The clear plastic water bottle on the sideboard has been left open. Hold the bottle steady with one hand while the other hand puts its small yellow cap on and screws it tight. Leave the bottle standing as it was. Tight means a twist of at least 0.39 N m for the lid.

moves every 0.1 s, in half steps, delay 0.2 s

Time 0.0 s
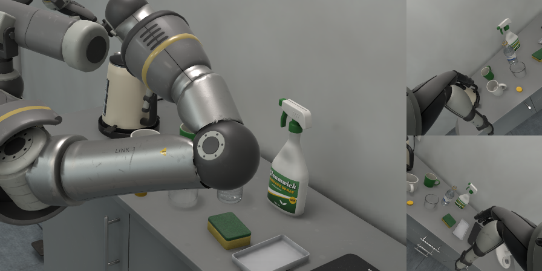C526 R495618531500600500581500559081t513490603i518589604m503590605r489590602l476588586e516604455 L442625621500600500420500441081t513510603i518411604m503410605r489410602l476412586e362619643

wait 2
Li501500500r500509501l500502501
Lm501500500r500536496l502520506
Li502500500m502500500r502554473l505545497
Lr502545457l506552474
Lr502522461l504535460
hold
Ll500500487
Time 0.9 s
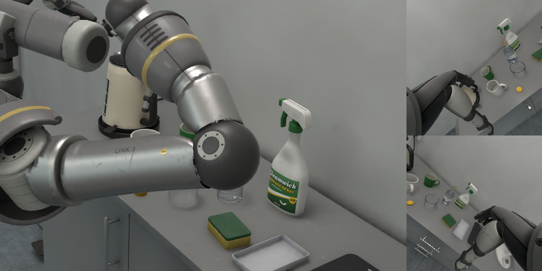C526 R495618531500600500581500559081t513490603i518589604m503590605r489590602l476588586e516604455 L442625621500600500420500441081t513510603i520411604m505411605r491466570l481464575e362619643

Li500501501r500500496l500499495
R508508507505502504500t500502500i500499500r500498500l500499501 L506508498500504500500t500497501i500506501m500504500
R519520519515502507500t500509502i500496501m500497500 L516522495500512500500t500493501i500510501m500507500
R532538533523504511500t500501500i500499500m500498500 L531540492500522500500t500490501i500511500m500510500
R543552545533508515500t500499500 L542556489500530500500t500489500m500511500
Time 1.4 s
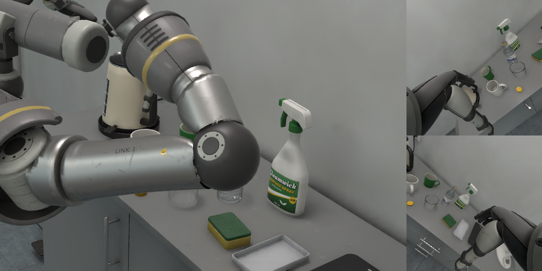C526 R496619533498600503581500559081t513491604i518588605m503590605r489589602l476587586e516606453 L443627621500600500418500443081t513509604i520416606m505412605r491467556l482467550e363619644

R551560552539508519500i500501500 L545564487500536500500t500489500i500506499m500511500
R554562552541508519500 L547564486500536500500t500494500m500507500
R552562554541510519500 L548564487499536498500t500495500i500505500m500505500
R552562554541510519500 L548564487499536498500t500494500i500503500m500502500
R550564555540508518500e494542485 L548564487502536499500t501480498i500509500m500509499r500500498l500500498
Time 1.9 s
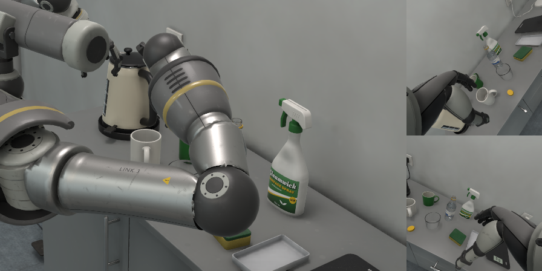C526 R507632546485594532585496553081t513491604i518588605m503588605r489588602l476587586e516620447 L453641618499600500406499467056t513495604i520427605m505427605r491467556l482467550e365624645

R552564554540508518500e497538492 L548566487500536500500t500498500i500501500m500502500r500500499l501500500e528520504
R553564555541510519500 L545566487499536498500t500488499i500507500m500507499r500499499l500500499
R551564556541510519500 L542566489499534498500t499508501i500497500m500497501r500499501l500500501
R551566556541510519500 L540570490500534500500m500498500l500500501
R551566556541510519500 L536574491500536500500
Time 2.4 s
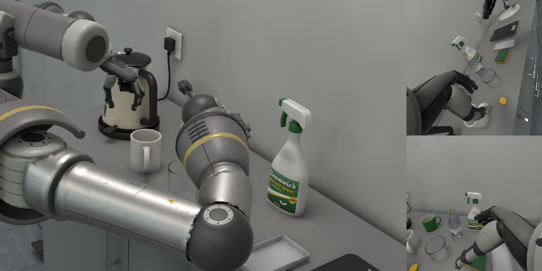C526 R520649562473571565590494543081t513491604i518587605m503588605r489588602l476587586e516632445 L467659614500600500400500501040t513485604i520433605m505433605r491467555l482467549e373631646

R547566557541508519500 L528574491502536499500t500504500
R542566561541508519500 L522576493502536499500e523528501
R535568564541508519500 L518578494500526500500e519526499
R527570567541510519500 L515580497499512498500e515530497
R517560560531508515500 L509570498
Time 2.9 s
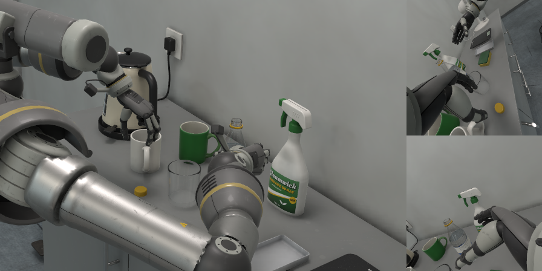C526 R534668581469531590594497533081t513491604i518587605m503588605r489588602l476587586e516660457 L476682612500600500407500537047t512490605i520431605m505431605r491466556l482467550e382642647

R510552550516506508500 L503558498500500500500
R504532539508504504500 L502540499
R497522527 L500530500
R496512518 L500518500
R497508510 L500510500
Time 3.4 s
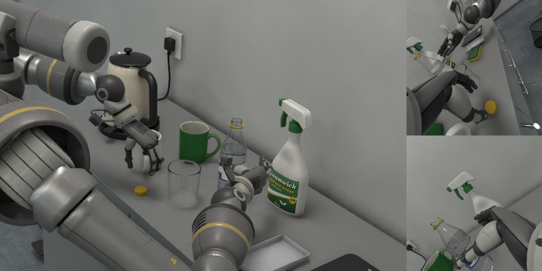C526 R537681594471511595596500529081t513491604i518587605m503588605r489588602l476587586e509680470 L478697611500600500408500540047t512491605i520431605m505431605r491466556l482467550e383647646

R500504503
hold
L500500500
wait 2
R498502507 L500504500
R497506517 L500512500
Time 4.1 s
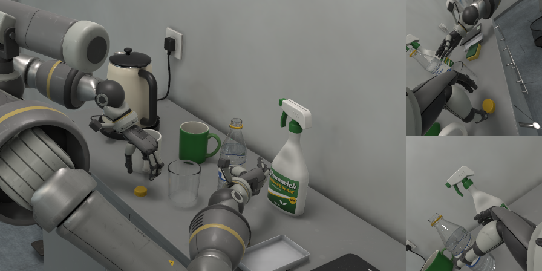C526 R537682597472510595596500528081t513491604i518587605m503588605r489588602l476587586e508682473 L478700612500600500408500540047t512491605i520431605m505431605r491466556l482467550e383648646

R495508531 L498522501
R492510543 L500528503
R488508548e497508547 L501532502
R487506549t500502501l500501500e496506548 L500534500
R488504544t500506501i500496501m500496500r500496500l500498501e493508545 L500530500
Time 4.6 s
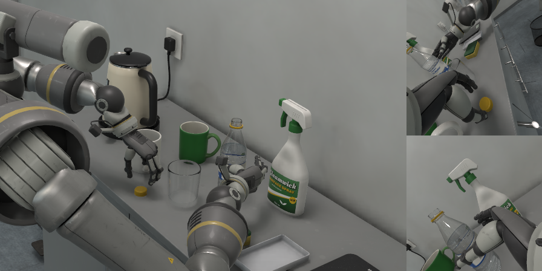C526 R535684603472510595596500528081t513491604i518587605m503588605r489588602l476587586e507684479 L478704612500600500408500540047t512491605i520431605m505431605r491466556l482467550e383650645

R490506537t500509501i500493501m500493500r500493500l500496502e493508535 L500524500t500499500
R495504526t500510500i500490500m500490500r500490500l500494503 L500518500t500496500i500504500m500504500
R495502516t500506500i500490499m500489500r500489500l500493503 L498512501t500492500i500507500m500507500
R497500510t500494499i500503499m500489500r500489500l500492503 L500506500t500490500i500510500m500510500
Rt500495500i500501500m500501500r500499500l500497501 Lt500489500i500511500m500511500
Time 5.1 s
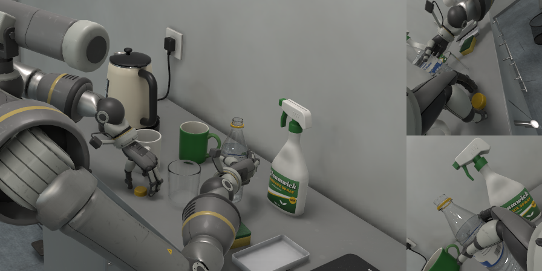C526 R532686614472510595596501528071t513497604i518580606m503581605r490581602l477581589e505686489 L478711612500600500408500540046t512490605i520431605m505431605r491466556l482467550e384653644

Rt500513502i500493501m500499500r500498500l500499500 Lt500489500i500511500m500511500
R498500501t501539499i499476499m500492499r500495500l500499500 Lt501494499i500502500m500502500r500500499
Rt503550493i499472497m500486498r500494500 L500504500t502479494i499507498m500507497r500500498l500500498
Rr500493500l500497501 Lt504464484i498514494m499514493
R500500500500500500500t501537492i500477497m500487498r501492499l500496501 Lt505458479i498520492m499519491r500500497l501500498
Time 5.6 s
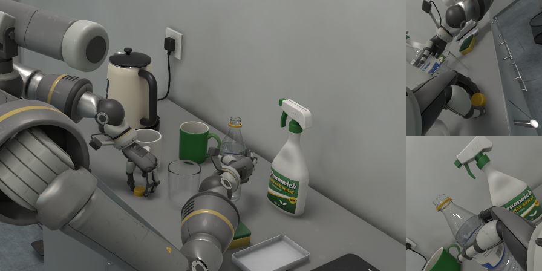C526 R532686615472510595596500528056t514505607i517573606m503574605r489575602l477575592e505686491 L478712612500600500408500540027t512482605i520443606m505443606r492466555l482467550e384653644

Rm500488498r501492499 Lt505461480m499519490l501499498
Rr501491499 Lt505461479i497523491m500522489r500500498
Rt500536492 Lr500500498l500500498
Lr500500498l500500498
hold
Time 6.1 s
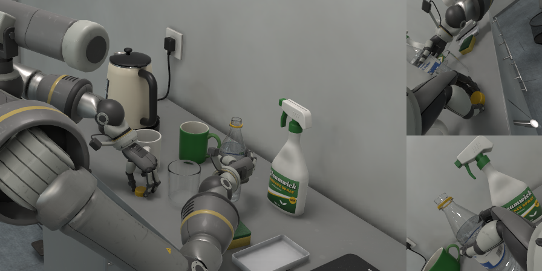C526 R532686615472511595596499528051t514507606i518570606m503571605r490572602l477573592e505687491 L478712612500600500408500540022t513478604i522444605m503443605r492466552l482466547e384653644

L498496501m502521490r500500498l500500498
L498490501
R500502500 L500472500
R500504500 L500454500i493523490r500499498l500499499
L500450500
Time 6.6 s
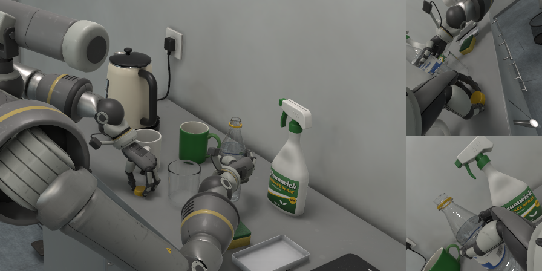C526 R532686615472511595596500528051t514507606i518570606m503571605r490572602l477573592e505687491 L478710612500600500408500540020t513478604i524444605m499446604r492466549l482467544e383652645

R500506500 L500462500
R500508500t499538492m501491498r500492500l501499500 L502476499t501462480r500499499l500499499
L500486500t497462480
Lt494462480i503526490
hold
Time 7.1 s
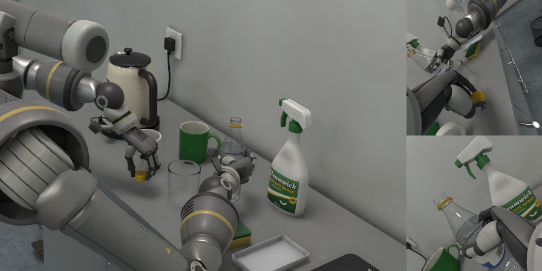C526 R532686615472510595596499528051t514507606i518570606m504571605r490572602l478573592e504687491 L478700612500600500408500540020t520477604i514441605m499448604r492465548l482465543e383649645

Lt493462480m505518490r500499499
hold
Lt494462480
L503486500m500519490e502488503
L503464500t506459479i502521492m498518491e502478503
